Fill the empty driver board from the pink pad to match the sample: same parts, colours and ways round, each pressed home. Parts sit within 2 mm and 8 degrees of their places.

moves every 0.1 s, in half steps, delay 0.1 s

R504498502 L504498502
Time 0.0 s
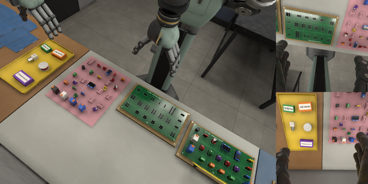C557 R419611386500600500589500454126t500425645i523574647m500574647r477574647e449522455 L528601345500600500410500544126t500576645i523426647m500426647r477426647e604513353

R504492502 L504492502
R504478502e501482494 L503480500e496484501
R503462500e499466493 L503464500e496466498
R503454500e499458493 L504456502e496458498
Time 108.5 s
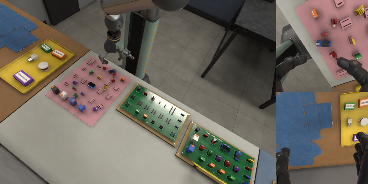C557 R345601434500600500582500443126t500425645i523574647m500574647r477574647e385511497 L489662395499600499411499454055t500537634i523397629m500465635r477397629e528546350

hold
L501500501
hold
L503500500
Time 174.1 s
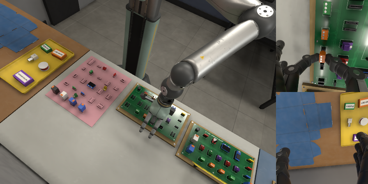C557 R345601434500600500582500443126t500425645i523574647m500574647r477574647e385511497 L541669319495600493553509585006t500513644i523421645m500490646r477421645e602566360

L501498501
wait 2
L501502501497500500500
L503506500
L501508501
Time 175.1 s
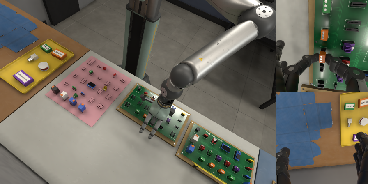C557 R345601434500600500582500443126t500425645i523574647m500574647r477574647e385511497 L541671319495600491553510584005t500513644i523421645m500490646r477421645e602566360

L503516503
L506518503
L506520503
L504520504
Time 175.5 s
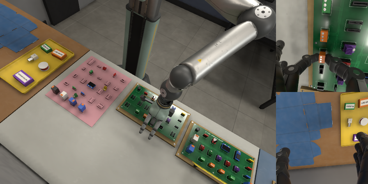C557 R345601434500600500582500443126t500425645i523574647m500574647r477574647e385511497 L541673319495599491553510584005t500513643i523421645m500490646r477421645e601567360

L506524503
L501500499500500500500
hold
hold
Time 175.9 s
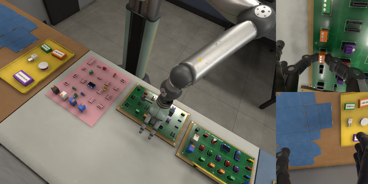C557 R345601434500600500582500443126t500425645i523574647m500574647r477574647e385512497 L541672319495599491553510584005t500513643i523421645m500490646r477421645e601567360

L501502501
hold
hold
L501504501501500501500t500484493i500501500m500526487r500501500
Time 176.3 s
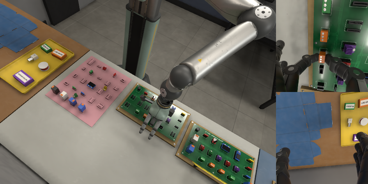C557 R345601434500600500582500443126t500425645i523574647m500574647r477574647e385511497 L541673319495599491553510584005t500513643i523421645m500490646r477421645e601567360

Lt500494498m500510496
Lt500501500i500499500m500500501r500499500
L501502501i500499500m500499500r500499500
Lt500501500
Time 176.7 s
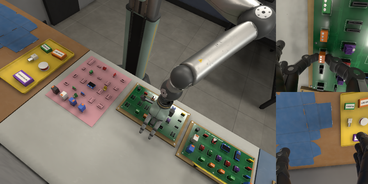C557 R345601434500600500582500443126t500425645i523574647m500574647r477574647e385511497 L541673319494599492552510585007t500513644i523422645m500489646r477422645e601567360

L501498501t500501500m500500499
L501492501t500503500m500498499
L501484501t500504500m500497500
L499472504t500504500m500497500
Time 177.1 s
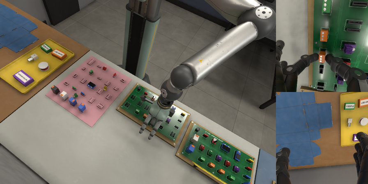C557 R345601434500600500582500443126t500425645i523574647m500574647r477574647e385511497 L541672319494599492552510585012t500516644i523421645m500486646r477421645e602567360

L493466510i500492496m500496500r500493496
L479468526i500486492m500497500r500486492
L464476545500502500500i500483489r500482488
L450484563501512499500t500501501i500485489r500487491
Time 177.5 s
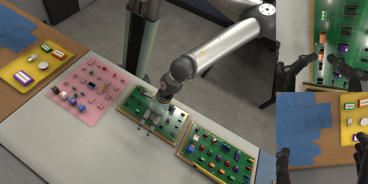C557 R345601434500600500582500443126t500425645i523574647m500574647r477574647e385511497 L538666323494599491553510584019t500519644i523412640m500483646r477412640e603565361

L437492578501524499500i500489491r500489492
L425496591500538500500i500493494e459498473
L421498598500546500500i500496497r500495496e445498468
L420498603500550500500e433504466
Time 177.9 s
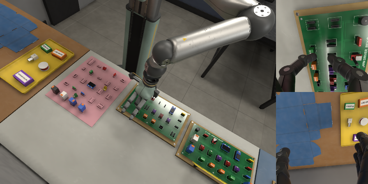C557 R345601434500600500582500443126t500425645i523574647m500574647r477574647e385512497 L524664340493600493570510571020t500520645i523399630m500482646r477399630e598565358

L418498604500552500500i500499499e422508464
L417498603500552500500m500499500e406508463
L418498601501550499500e391510465
L419498600501550499500e384506470
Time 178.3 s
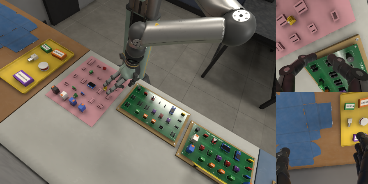C557 R345601434500600500582500443126t500425645i523574647m500574647r477574647e385511497 L506664362492600495592509539021t500520645i523398629m500482646r477398629e581566350

L418500601500552500500i500499500
L422498600500552500500
L429500592503550500500
L437506581503550500500
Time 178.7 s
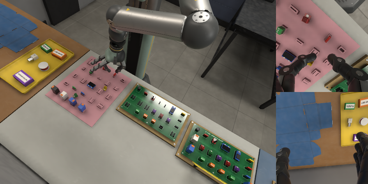C557 R345601434500600500582500443126t500425645i523574647m500574647r477574647e385511497 L488664384492600499600508501021t500520645i523397629m500481646r477397629e553568345

L449512565500548500500e409512514
L467522545500542500500e436514514
L480530528500532500500e465520509
L493526513501516501500e486516506
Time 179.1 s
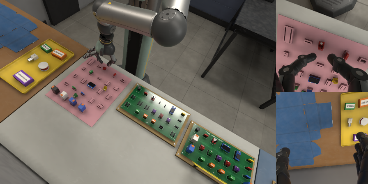C557 R345601434500600500582500443126t500425645i523574647m500574647r477574647e385511497 L478667396493600501595507471021t500520645i523397629m500481646r477397629e533572348

L500518503
L503510500
hold
hold
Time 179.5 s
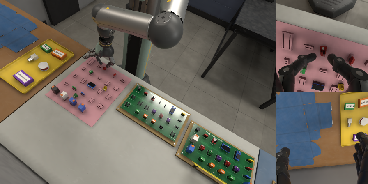C557 R345601434500600500582500443126t500425645i523574647m500574647r477574647e385511498 L477672398493600502593508464021t500520645i523397629m500481646r477397629e531574349

hold
L503498500
hold
L504498498
hold
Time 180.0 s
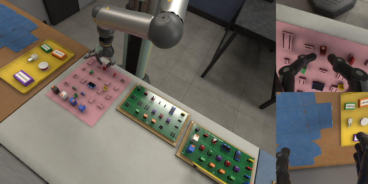C557 R345601434500600500582500443126t500425645i523574647m500574647r477574647e385511498 L477672398493600502593508464021t500520645i523397629m500481646r477397629e532574349

hold
hold
L501508501
L501518501500502500500
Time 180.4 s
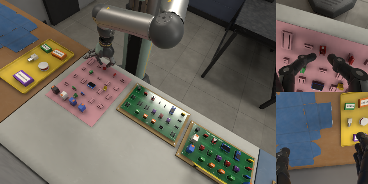C557 R345601434500600500582500443126t500425645i523574647m500574647r477574647e385511498 L477672397493600502593508464021t500520645i523397629m500481646r477397629e532574348

L503522500
L501520499
L501518501
L501512501
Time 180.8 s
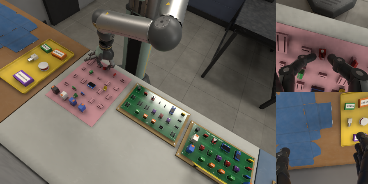C557 R345601434500600500582500443126t500425645i523574647m500574647r477574647e385511498 L477677397493600503593508463021t500520645i523397629m500481646r477397629e532577349

hold
L503500500
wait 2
Lt500497500m500503500
Lt500495500m500504500
Lt500495500
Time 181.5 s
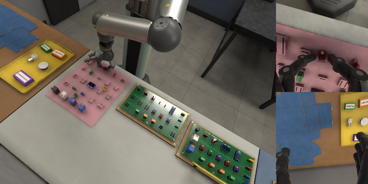C557 R345601434500600500582500443126t500425645i523574647m500574647r477574647e385511498 L477678397493600502593508463021t500520645i523397629m500481646r477397629e532578349

Lt500495500m500504500
Lt500495500m500504500
Lt500495500m500504500
Lt500499500m500500501
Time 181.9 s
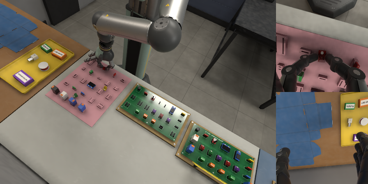C557 R345601434500600500582500443126t500425645i523574647m500574647r477574647e385511498 L477678397493600502593508463011t500514645i523397629m500486646r477397629e532578349

Lt500493497i500502501m500512495r500502502
Lt500485493i500504504m500524488r500505504
Lt500479489i500506505m500532481r500506505
L501496501i500506505m500530483r500506505
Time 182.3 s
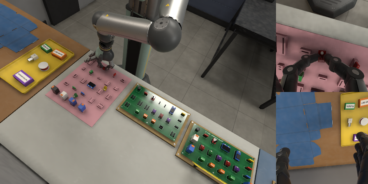C557 R345601434500600500582500443126t500425645i523574647m500574647r477574647e385511498 L477678397493600502593508463006t500512645i523400631m500488646r477400632e532578349

L501490501t500479489i500506505m500530483r500506505
L504480498i500506505r500506505
L508470494i500507505r500507505
L516464485500502500500
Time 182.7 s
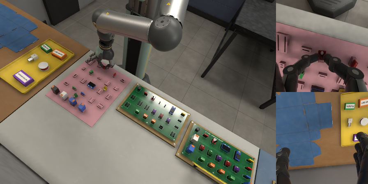C557 R345601434500600500582500443126t500425645i523574647m500574647r477574647e385511498 L477676397493600502593508463006t500512644i523405636m500488646r477406636e532577349

L528462472
L545468454500504500500i500504502r500503502
L558476437500506500500e589468486
L572486422500508500500i500504502r500503502e611470491
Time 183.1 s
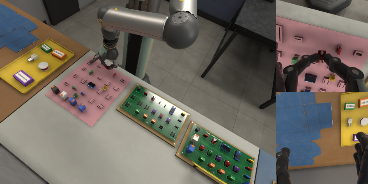C557 R345601434500600500582500443126t500425645i523574647m500574647r477574647e385511498 L484668389493600503592508461006t500512644i523413641m500488646r477412640e541571346

L583494413500508500500i500505503r500501501
L587498408500508500500
L588500404499508499500i500504502r500499499
L586498406499508499500
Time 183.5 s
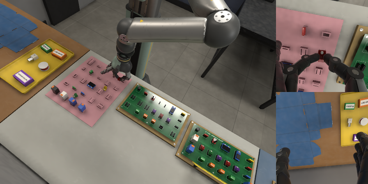C557 R345601434500600500582500443126t500425645i523574647m500574647r477574647e385511498 L499667372493600503589508456006t500512644i523417643m500488646r477413641e568567346

L582500410499508499500e590488529
L574500419500508500500i500501500r500496498e571484527
L565500429500506500500i500502501
L554502444499506499500
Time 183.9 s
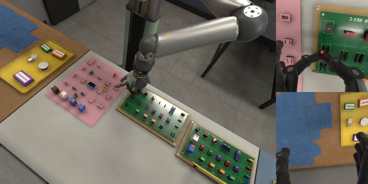C557 R345601434500600500582500443126t500425645i523574647m500574647r477574647e385512497 L518667351493600504586508450006t500512644i523420644m500488646r477415643e589564353

L541506459499506499500
L524508473
L512512490
L504512498
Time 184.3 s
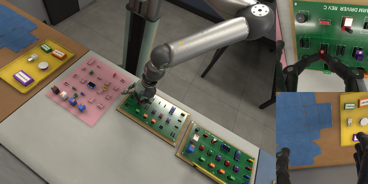C557 R345601434500600500582500443126t500425645i523574647m500574647r477574647e385512497 L526668342493600504585508448006t500512644i523421645m500488646r477412640e595564356

hold
hold
hold
hold
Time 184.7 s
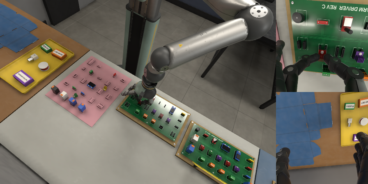C557 R345601434500600500582500443126t500425645i523574647m500574647r477574647e385512497 L526670342493600504585507448006t500512644i523421645m500488646r477412640e595565356

hold
L497498503
hold
hold
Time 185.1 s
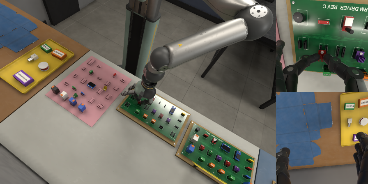C557 R345601434500600500582500443126t500425645i523574647m500574647r477574647e385512497 L526670342493600503585507448006t500512644i523421645m500488646r477412640e595564356

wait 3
L501502501499500499500
L501508501
L503510503
L503512503
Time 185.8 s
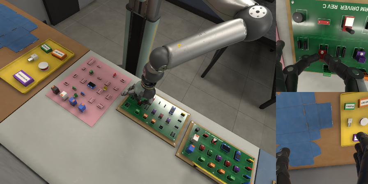C557 R345601434500600500582500443126t500425645i523574647m500574647r477574647e385512497 L526670342494600503585507448005t500512644i523421645m500488646r477412640e594565356

L503516503
L503520503
L506524503
L500500500
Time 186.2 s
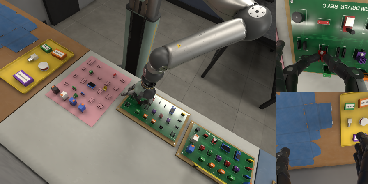C557 R345601434500600500582500443126t500425645i523574647m500574647r477574647e385512497 L526671342494600502585507448005t500511644i523421645m500488645r477412640e594565356

hold
L501502501
hold
hold
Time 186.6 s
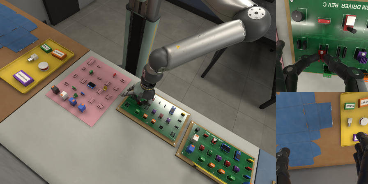C557 R345601433500600500582500443126t500425645i523574647m500574647r477574647e385512497 L525671342494600503585507448005t500511644i523421645m500488645r477411640e594565355

hold
hold
L500500497
L498500496
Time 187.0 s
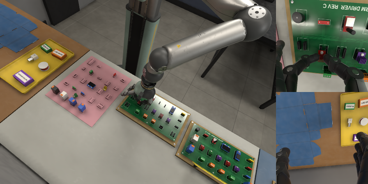C557 R345601434500600500582500443126t500425645i523574647m500574647r477574647e385512497 L525671342494600503585507448006t500511644i523421645m500488645r477411640e594565356

L500498497
hold
L501496501500500500500
L501498501
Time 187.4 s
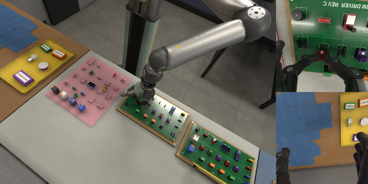C557 R345601434500600500582500443126t500425645i523574647m500574647r477574647e385512497 L525671342494600503585507448006t500511644i523421645m500488645r477411640e593565355

L501500501
L503504503
L504504504
L504504504
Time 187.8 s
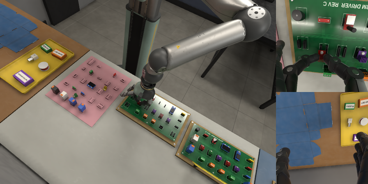C557 R345601434500600500582500443126t500425645i523574647m500574647r477574647e385512497 L525671342494600503585507448006t500511644i523421645m500488645r477411640e593565355

L504506504
L504510504
L506510503m500531483r500501501
L506512503
